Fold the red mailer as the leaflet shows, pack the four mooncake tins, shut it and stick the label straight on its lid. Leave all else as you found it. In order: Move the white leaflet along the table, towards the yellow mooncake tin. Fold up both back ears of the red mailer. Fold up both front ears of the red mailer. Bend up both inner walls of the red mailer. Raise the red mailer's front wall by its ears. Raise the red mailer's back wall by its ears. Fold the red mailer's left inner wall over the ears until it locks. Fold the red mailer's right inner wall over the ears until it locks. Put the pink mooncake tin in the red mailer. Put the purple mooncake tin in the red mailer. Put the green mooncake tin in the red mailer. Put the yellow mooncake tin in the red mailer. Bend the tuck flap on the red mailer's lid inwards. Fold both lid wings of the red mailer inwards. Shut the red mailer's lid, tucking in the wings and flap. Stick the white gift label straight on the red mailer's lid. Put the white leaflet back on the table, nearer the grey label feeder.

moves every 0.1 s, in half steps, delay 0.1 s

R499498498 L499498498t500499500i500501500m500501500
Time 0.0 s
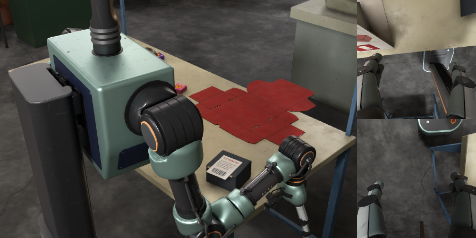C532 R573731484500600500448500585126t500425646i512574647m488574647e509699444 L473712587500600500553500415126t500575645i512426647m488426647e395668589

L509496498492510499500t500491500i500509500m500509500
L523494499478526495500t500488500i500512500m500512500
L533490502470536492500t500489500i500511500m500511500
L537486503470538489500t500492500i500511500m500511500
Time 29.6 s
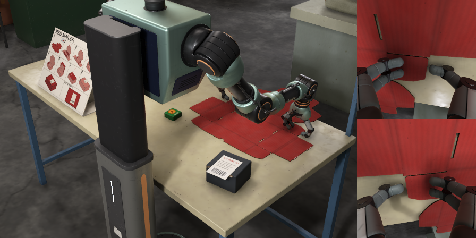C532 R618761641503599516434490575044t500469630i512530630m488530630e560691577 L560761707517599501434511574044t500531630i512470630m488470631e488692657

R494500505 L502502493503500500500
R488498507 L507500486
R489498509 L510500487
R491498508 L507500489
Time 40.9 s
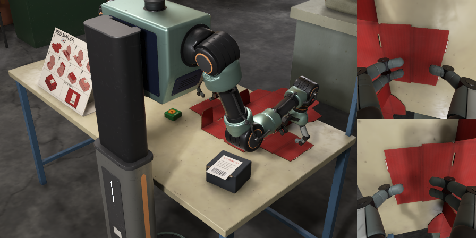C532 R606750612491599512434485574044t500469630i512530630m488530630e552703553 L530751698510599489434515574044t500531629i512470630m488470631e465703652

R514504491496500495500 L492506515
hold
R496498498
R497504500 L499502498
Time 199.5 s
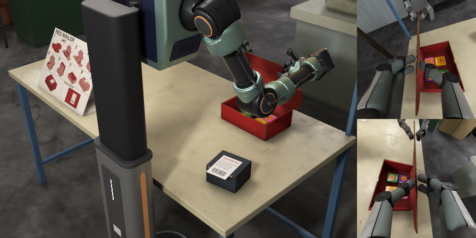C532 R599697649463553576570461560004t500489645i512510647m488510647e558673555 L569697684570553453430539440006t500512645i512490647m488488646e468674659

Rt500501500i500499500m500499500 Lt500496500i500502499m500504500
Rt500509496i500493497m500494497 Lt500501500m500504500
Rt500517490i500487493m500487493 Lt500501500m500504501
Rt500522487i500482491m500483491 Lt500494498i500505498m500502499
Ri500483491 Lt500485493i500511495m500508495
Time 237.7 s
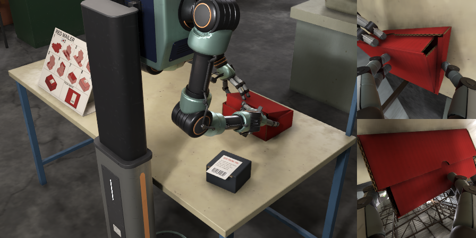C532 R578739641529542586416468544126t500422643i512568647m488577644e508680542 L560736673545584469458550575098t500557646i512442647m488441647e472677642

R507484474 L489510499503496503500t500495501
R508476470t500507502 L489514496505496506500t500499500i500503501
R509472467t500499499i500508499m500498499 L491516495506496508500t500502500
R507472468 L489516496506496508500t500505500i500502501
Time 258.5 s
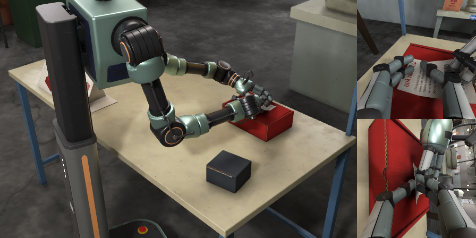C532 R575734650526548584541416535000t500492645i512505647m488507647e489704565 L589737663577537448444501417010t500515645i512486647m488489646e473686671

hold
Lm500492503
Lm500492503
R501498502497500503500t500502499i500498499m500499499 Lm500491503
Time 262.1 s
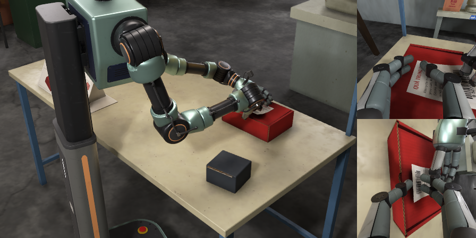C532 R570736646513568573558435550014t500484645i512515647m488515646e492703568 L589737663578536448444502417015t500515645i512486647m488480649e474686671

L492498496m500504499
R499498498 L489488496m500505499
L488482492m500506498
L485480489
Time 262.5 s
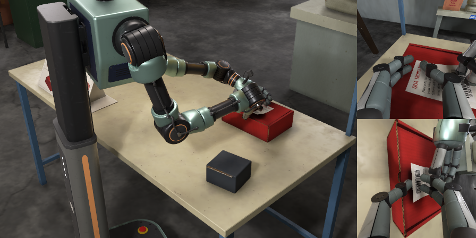C532 R571736646513568572558436550014t500484645i512515647m488515646e492703568 L588736663577538448444500417013t500515645i512486647m488484648e472688670

R496498498 L480490485
L483502488
L492514494
L496522498
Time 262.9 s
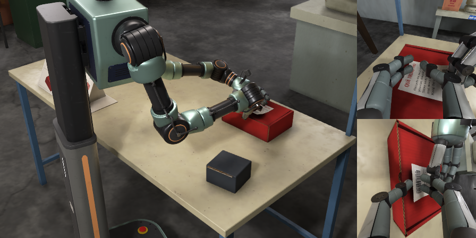C532 R570736646513568573558435550014t500484645i512515647m488515646e492703568 L585735660577538448444500417012t500515645i512486647m488486647e468692666

L497524500
L494522499
R495500497 L493520498m500498501
R495502494
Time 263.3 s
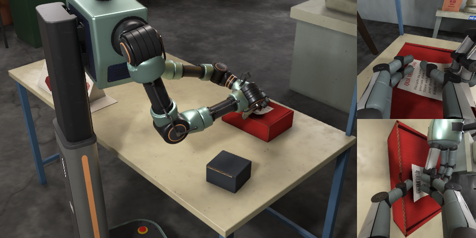C532 R570735646513568573558435550014t500484645i512515647m488515646e492703568 L586737660578536448444501417011t500515645i512486647m488487646e469690667

R492502491 L494520499
R491500489 Lm500498502
R489500491 L493520498m500497502
R492500494 Lm500496503
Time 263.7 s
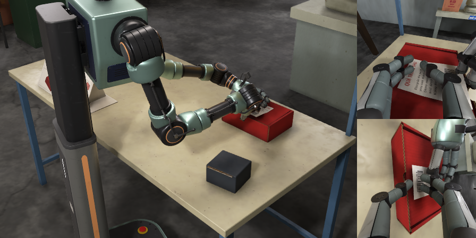C532 R568736644513568573558435550014t500484645i512515647m488515646e490704566 L586737660578536448444501417011t500515645i512486647m488488645e469690667

hold
Lm500495503
hold
Lm500494503
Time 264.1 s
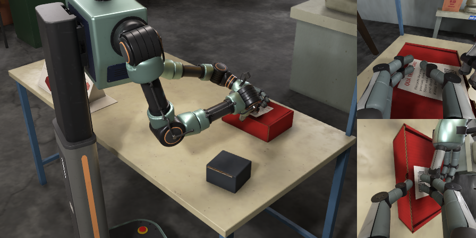C532 R567736643513568573558435550014t500484645i512515647m488515646e489704566 L586737660578536448444501417011t500515645i512486647m488488646e469690667

hold
R499498496t500496500i500504500m500504500 Lm500493503
R491490476t500487500i500512500m500513500 L492508496499502506500
R481482456t500483500i500517500m500518500 L491496495499506506500m500492503
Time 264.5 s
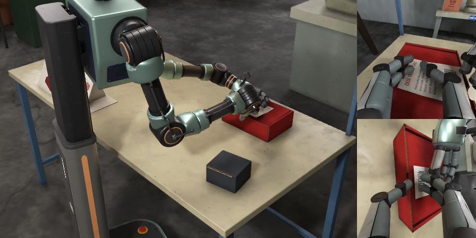C532 R567735642513568573558435550018t500482645i512517647m488517646e489704566 L586737660577536448444501417011t500515645i512486647m488488646e469690667

R476480447497496500500m500514500 L487488490500512503500
R474480444496492498500 L480480485500520500500
R472486445491488495500t500497500 L470480476500528500500m500502499
R471490443485482492500 L460488468500534500500m500504498
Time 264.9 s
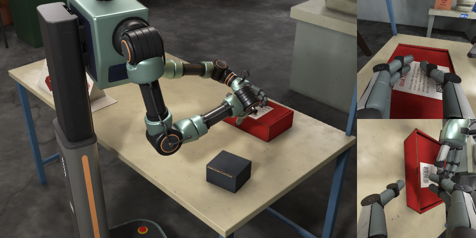C532 R562732631511570571555436554048t500467646i512532647m488532647e486706556 L582735658570537440435500424014t500515645i512486647m488481649e468691668

R474494447481476487500 L468502474500526500500m500505498
R475498445477472485500 L480516485500514500500
R476500447476470486500 L491522492500506500500
R474500447476470486500 L495522497
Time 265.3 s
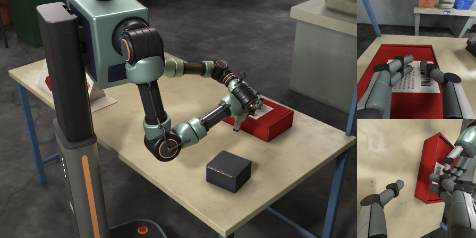C532 R556731619506579561538441572049t500466646i512533647m488533647e485706547 L577737653560538429424500435012t500515645i512486647m488485647e470690669

R474500447476470484500 L497516500
R475500448476472484500 L494520499
R475500448476472486500
R476502447476470486500 L494518499m500498501
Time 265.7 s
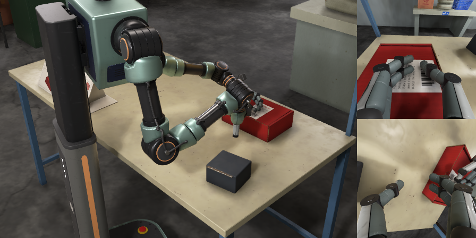C532 R550731607504588547514453587049t500466646i512533647m488533647e484705542 L577738653560536429423502436011t500515645i512486647m488487645e472688671

R476502447476470486500 L493504498m500498502
R474500447474472485500 L490490498m500497502
R474498447474472485500 L485480492500506503500
R471498446476470486500 L482474484500512500500
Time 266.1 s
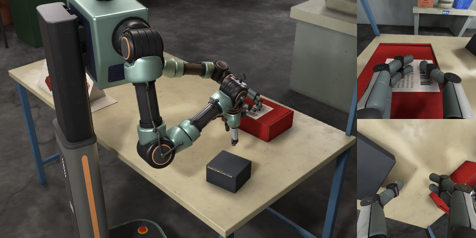C532 R545732594505595531489470595049t500466646i512533647m488533647e480705537 L576737652559538429423500436012t500515645i512486647m488485647e470689670

R469500445474470485500 L472482476500518500500m500501500
R471500446476470484500 L468494472500520500500
R472500448477472485500 L475506479500514500500
R475500451478474487500 L485516489500508500500
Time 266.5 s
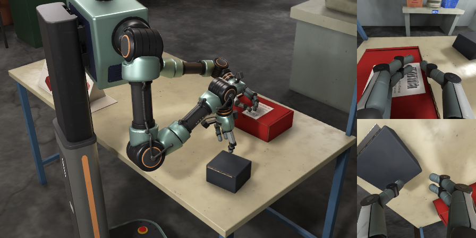C532 R539732582511598515465489593049t500466646i512533647m488533647e472704533 L571734647550538422416501446012t500515645i512486647m488486647e469690668

R484500469485484492500 L492522496
L497522500
L498520501
L497518500m500499500
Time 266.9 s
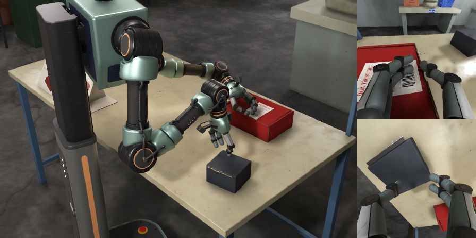C532 R537732577515599508456499590049t500466646i512533647m488533647e467703530 L570738646548537421414501448011t500515645i512486647m488488646e470689669

L494518499500500503500
Lm500497501
L493518501m500496502
L493518501
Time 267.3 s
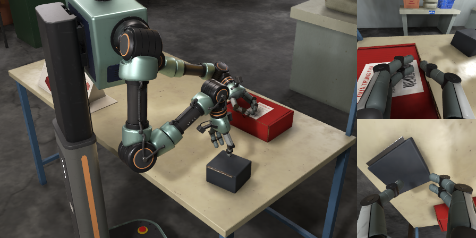C532 R537733577515599508456499590049t500466646i512533647m488533647e467703531 L570738646549536420414501448011t500515645i512486647m488488645e472688670

Lm500495502
L493514501t500504500i500495500m500490502
L493496501t500513500i500487500m500480502
L492474506t500516500i500484500m500473501
L482452525501500507500t500512500m500475500
L463442546499498511500m500493500
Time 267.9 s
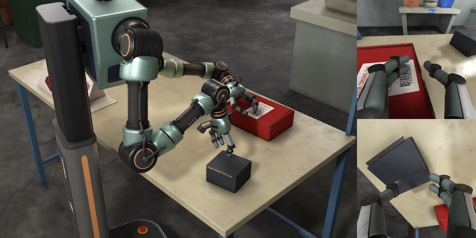C532 R537733577515599508456499590049t500466646i512533647m488533647e467703531 L569737646548537421414500448028t500523646i512479647m488477647e469690669

L449444564497498513500m500504500
L442446574497498515500m500508500
L442446580498496517500
L443448579498496517500
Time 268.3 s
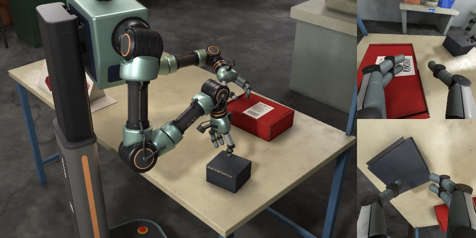C532 R537732577515599508456499590049t500466646i512533647m488533647e467703530 L560724660545542421416491447046t500532646i512470647m488467647e461695673

L443446579496498517500
L442446580496498517500
L442446580497498518500
L442448577497498518500
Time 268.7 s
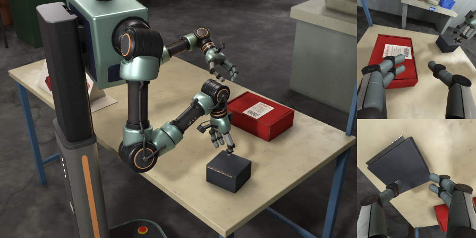C532 R537733577515599508456499590049t500466646i512533647m488533647e467703530 L548713678542546422419480445045t500532646i512470647m488469647e453695686

L442448577497498518500
L440448578497498518500
L442448577498498517500
L439448577498496517500
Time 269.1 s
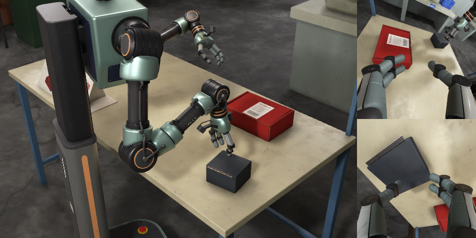C532 R537733577515599508456499590049t500466646i512533647m488533647e467703530 L535702695537550422424468444045t500532646i512470647m488469647e447690701

L438448575498494517500
L434448574497494515500
L430450569497492513500
L425452566497488513500
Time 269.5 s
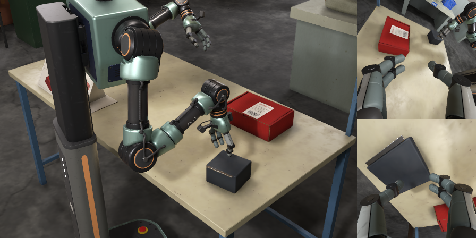C532 R537733577515599508456499590049t500466646i512533647m488533647e467703530 L522691712533554423431458441045t500532646i512470647m488469647e439682715

L421454561499486511500
L426458554499486508500
L453474531499490506500
hold
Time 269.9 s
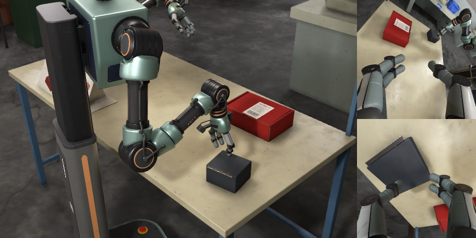C532 R537732577515599508456499590049t500466646i512533647m488533647e467703530 L508683725536556425440452436045t500532646i512470647m488469647e422672726

L500498497
hold
hold
hold
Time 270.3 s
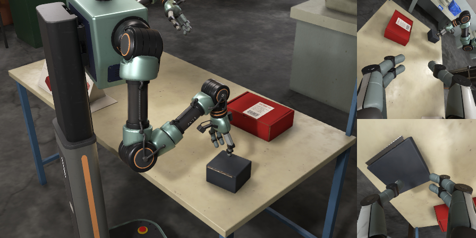C532 R537733577515599508456499590049t500466646i512533647m488533647e467703531 L504681728537556426443451434045t500532646i512470647m488469647e420670727

hold
L496498495
hold
hold
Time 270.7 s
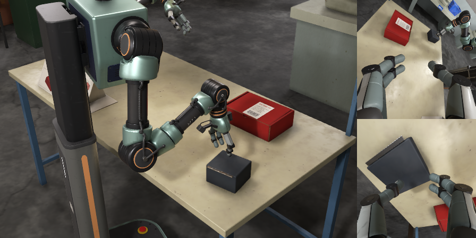C532 R537732577515599508456499590049t500466646i512533647m488533647e467703530 L503681728537556426443451434045t500532646i512470647m488469647e419670727

hold
B499501500
B494505499
B488510498
B481514497
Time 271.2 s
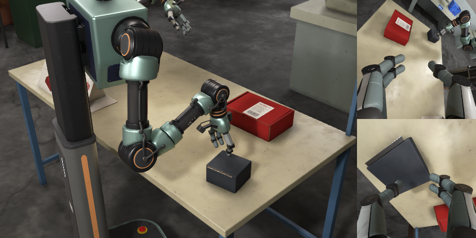C532 R536733577515599508456499590049t500466646i512533647m488533647e466703531 L503681728537556426443451434045t500532646i512470647m488469647e418670727

B475519496
B469524495
B464528494
B459531493
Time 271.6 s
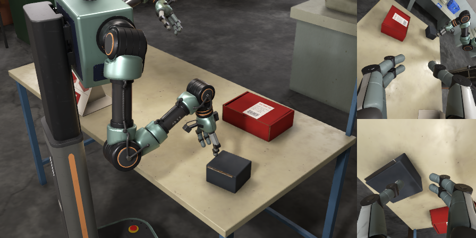C532 R523733578515599508457499590049t500466646i512533647m488533647e452703533 L491680729536556426442451435045t500532646i512470647m488469647e407670730

R497498500 B456534492
B451538491
B448540491
B446542491
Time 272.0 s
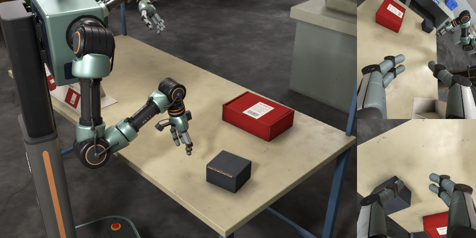C532 R499733581515599507459499591049t500466646i512533647m488533647e427703537 L471681733534556425441451436045t500532646i512470647m488469647e386670735

B445543491
B445543491
B445543490
B446542490
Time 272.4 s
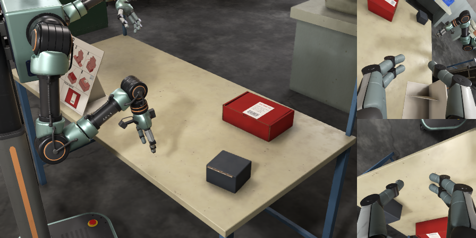C532 R468732586515599507462499592049t500466646i512533647m488533647e395703544 L444681739533556424439451438045t500532646i512470647m488469647e360670743

L500496497 B447541491
B447540491
B451538492
B455535493
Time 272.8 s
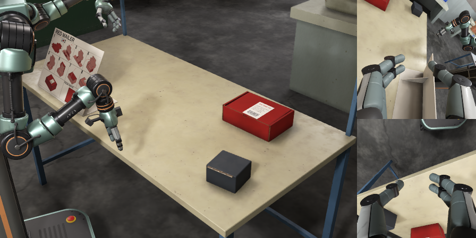C532 R439733591515599506465499593049t500466646i512533647m488533647e365703551 L420681744530556423437451440045t500532646i512470647m488469647e336670751

B459532493
B463528493
B469524494
B474520496
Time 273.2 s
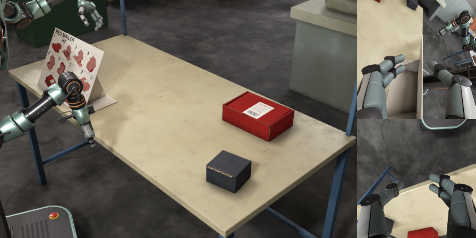C532 R418732595516599506466500594049t500466646i512533647m488533647e341703557 L402680749529556422436451441045t500532646i512470647m488469647e317670758

L500498497 B481515497
B487510498
B493506498
hold
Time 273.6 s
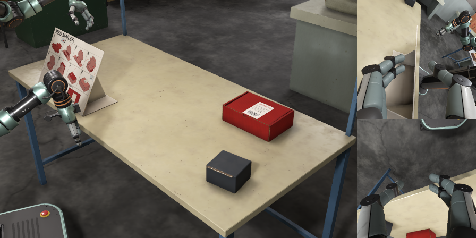C532 R404732598516599506468500595049t500466646i512533647m488533647e329703561 L390680752528556422435451442045t500532646i512470647m488469647e307670761

hold
hold
hold
hold
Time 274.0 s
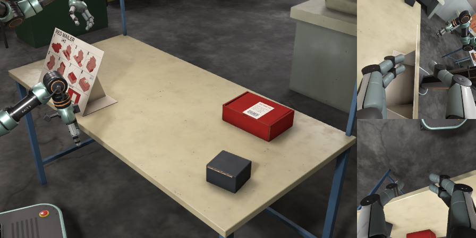C532 R404733598516599506468499595049t500466646i512533647m488533647e329703561 L391681752528556422435451442045t500532646i512470647m488469647e307670762

hold
hold
hold
hold
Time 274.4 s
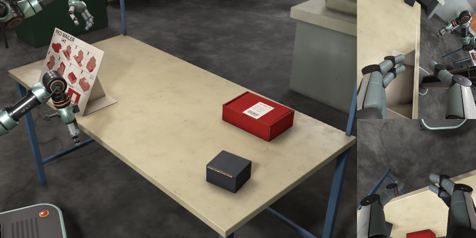C532 R404732598516599506468500595049t500466646i512533647m488533647e329703561 L390680752528556422435451442045t500532646i512470647m488469647e307670762

hold
L489516491t500495500i500505500m500505500
L482536484
L479544481t500495500i500505500m500505500
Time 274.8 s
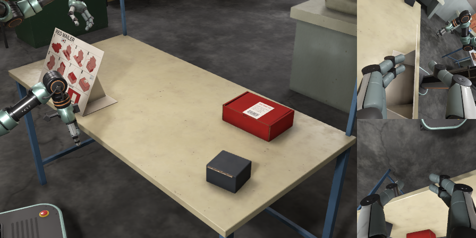C532 R404733598516599506468499595049t500466646i512533647m488533647e329703561 L390682752528556422435451442043t500531646i512470647m488470647e305670762

L480542483t500495500i500505500m500505500
L482540481t500495500i500505500m500505500
L483536483t500495500i500505500m500505500
L484534484t500495500i500505500m500505500
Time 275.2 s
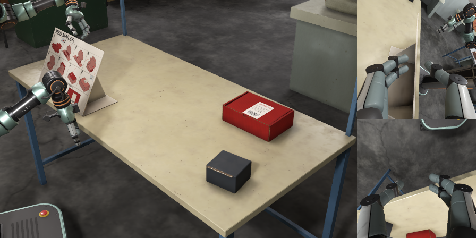C532 R404732598516599506468499595049t500466646i512533647m488533647e329703561 L386692748528556422435451442030t500524646i512477647m488477647e298672761

L486530486t500495500i500505500m500505500
L487524487t500495500i500505500m500505500
L489516491t500495500i500505500m500505500
L492508494t500495500i500505500m500505500
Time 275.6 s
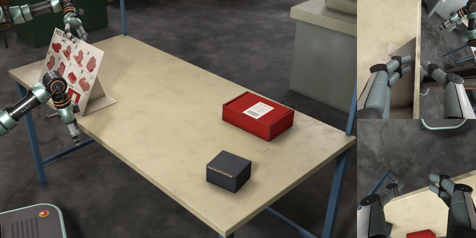C532 R404733598516599506468499595049t500466646i512533647m488533647e329703561 L383699745528556422435451442018t500518646i512483647m488482647e294673759

L497502497t500495500i500506500m500505500
Lt500495500i500506500m500505500
Lt500495500i500506500m500505500
L497498497t500495500i500506500m500505500
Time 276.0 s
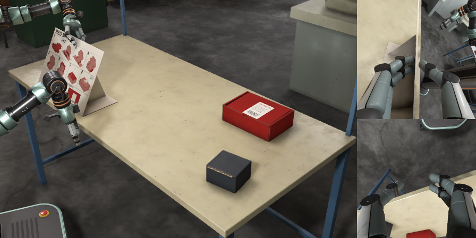C532 R404733598516599506468499595049t500466646i512533647m488533647e329703561 L382700745528556422435451442006t500512646i512489647m488488647e293673759

Lt500495500i500506500m500506500
Lt500497498i500504498m500503498
Lt500489495i500510495m500508496
Lt500482490i500515492m500513493
Lt500480488i500517491m500515492
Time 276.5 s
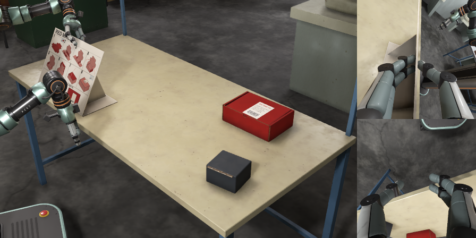C532 R404733598516599506468499595049t500466646i512533647m488533647e329703561 L382700745528556422435451442000t500508645i512492647m488492646e293673759

Lt500480489i500518491m500516493
hold
hold
L500496497
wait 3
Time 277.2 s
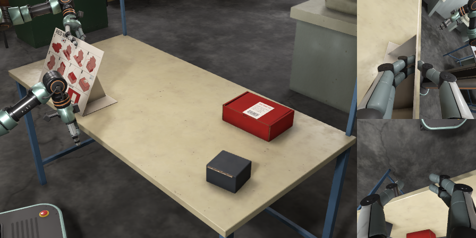C532 R404733598516599506468500595049t500466646i512533647m488533647e329703561 L382700745528556422435451442000t500507645i512493647m488493646e293674759

L486486486
L475476476
L470472473
L472470476
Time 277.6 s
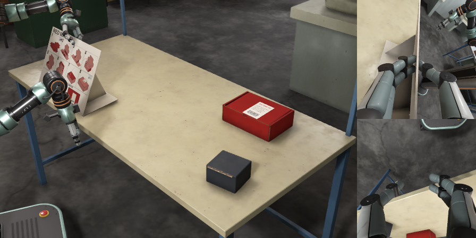C532 R404733598516599506468499595049t500466646i512533647m488533647e329703561 L379698742528556422435451442000t500507645i512493647m488492647e289670761

L480462483
L491456489
L495450494i500515493m500517492
L497452497
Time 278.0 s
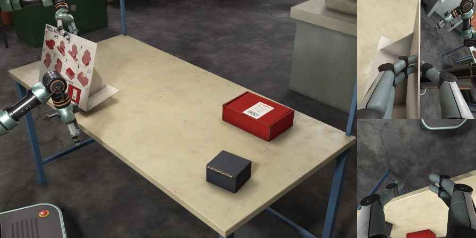C532 R404733598516599506468500595049t500466646i512533647m488533647e329703561 L376690739528556422435452441000t500508645i512494646m488492647e282659766

L496470498
L497486497
hold
hold
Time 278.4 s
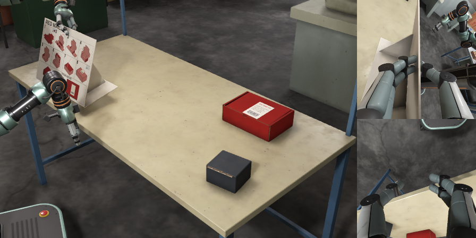C532 R404732598516599506468500595049t500466646i512533647m488533647e329703561 L376685739528556422435451442000t500508645i512494647m488492647e282652768

hold
B502495500
B505487500
B509477499
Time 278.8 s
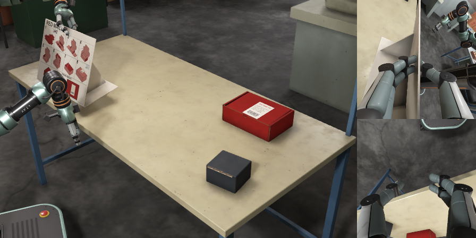C532 R404732598516599506468500595049t500466646i512533647m488533647e329703560 L376685739528556422435451442000t500508645i512494647m488492647e282652768

B513468499
B517460499
L503496495498500501500 B520453499
B522447498
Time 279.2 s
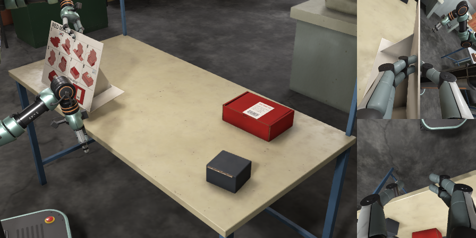C532 R415733585516599506468500595049t500466646i512533647m488533647e338703549 L388685726528556422435451442000t500508645i512494647m488492647e292653757

L497498500 B524441498
B525438498
B525437499
B525437498
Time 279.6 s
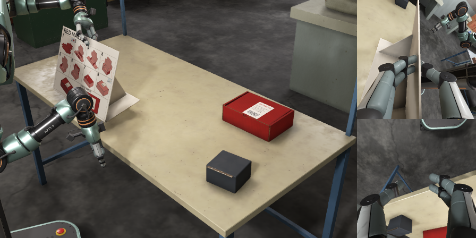C532 R433733563516599506468500595049t500466646i512533647m488533647e355703529 L406685705527556422435451443000t500508645i512494647m488492647e310653737

B525438498
B524441498
B523445499
B521450499
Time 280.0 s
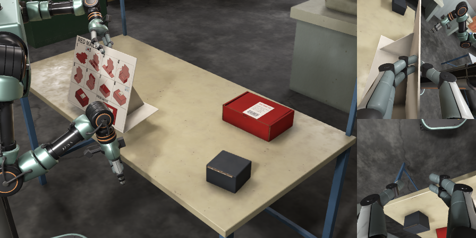C532 R451733541516599506469499595049t500466646i512533647m488533647e373703507 L426685682527556421434451443000t500508645i512494647m488492647e329653715

B518456499
B514464499
B511473499
B507483499
